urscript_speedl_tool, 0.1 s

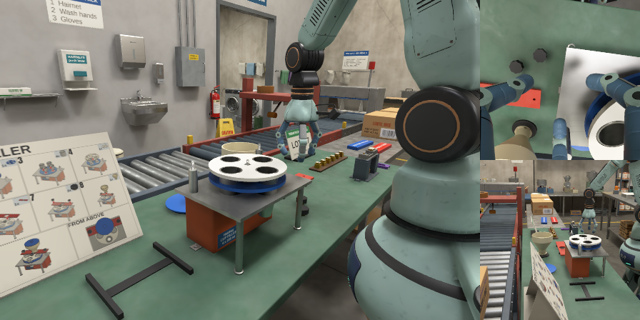R 171 208 749, 3 100 0, -90 3 -43, 69, tips 0 -42 146, 37 21 147, -37 21 146. Base. Camera 426, 1 30 95, 100 -2 0

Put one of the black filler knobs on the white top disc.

speedl(in_tool([-0.033, -0.132, 0.109, -0.04, -0.02, -0.68]), a=5)
rq_move(132)
set_thumb([0.000, 0.000, 0.000])
set_index([0.000, 0.000, 0.000])
set_middle([0.000, 0.000, 0.000])
set_base([0.000, 0.000, 0.00])
